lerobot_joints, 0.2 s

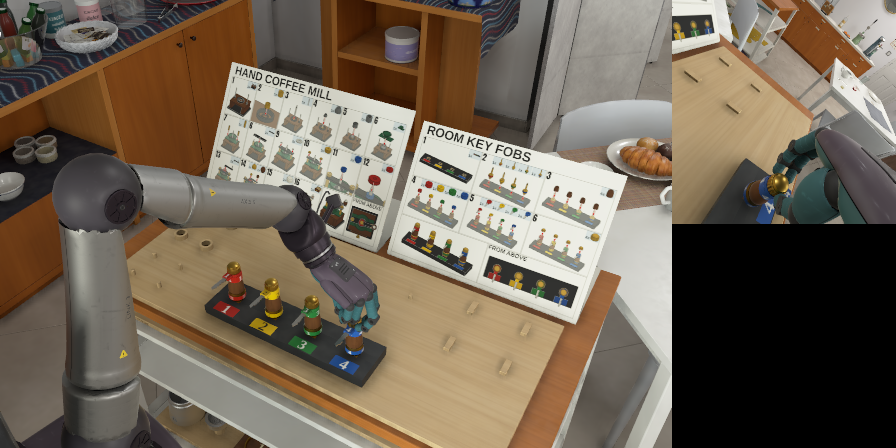R joints -22 17 -18 105 -38 58 101, 496 -60 943, -1 -1 -100, 24 -97 1, 16, tips 8 32 123, 24 63 125, 5 62 125, -10 42 56, -21 41 51. Torso joints 585. Base. Camera -104 -610 1783, 56 55 -61, 69 -72 -1
{"j1.pos": -22.2, "j2.pos": 17.4, "j3.pos": -18.1, "j4.pos": 105.2, "j5.pos": -37.8, "j6.pos": 58.4, "j7.pos": 101.5, "grip.pos": 17, "thumb_x.pos": 8.5, "thumb_y.pos": 31.7, "thumb_z.pos": 123.2, "index_x.pos": 24.4, "index_y.pos": 63.5, "index_z.pos": 125.0, "middle_x.pos": 5.3, "middle_y.pos": 62.3, "middle_z.pos": 124.8, "ring_x.pos": -9.8, "ring_y.pos": 42.5, "ring_z.pos": 56.2, "little_x.pos": -21.5, "little_y.pos": 41.4, "little_z.pos": 51.2, "t1.pos": 584.5, "forward.pos": 0.0, "left.pos": 0.0, "turn_left.pos": 0.0}

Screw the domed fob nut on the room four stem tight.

{"j1.pos": -22.1, "j2.pos": 17.5, "j3.pos": -18.1, "j4.pos": 105.0, "j5.pos": -37.5, "j6.pos": 58.4, "j7.pos": 101.3, "grip.pos": 23, "thumb_x.pos": 8.5, "thumb_y.pos": 27.7, "thumb_z.pos": 123.2, "index_x.pos": 24.4, "index_y.pos": 67.5, "index_z.pos": 125.0, "middle_x.pos": 5.3, "middle_y.pos": 67.3, "middle_z.pos": 124.8, "ring_x.pos": -9.9, "ring_y.pos": 41.6, "ring_z.pos": 56.0, "little_x.pos": -20.8, "little_y.pos": 40.5, "little_z.pos": 51.9, "t1.pos": 584.6, "forward.pos": 0.1, "left.pos": 0.2, "turn_left.pos": 0.0}
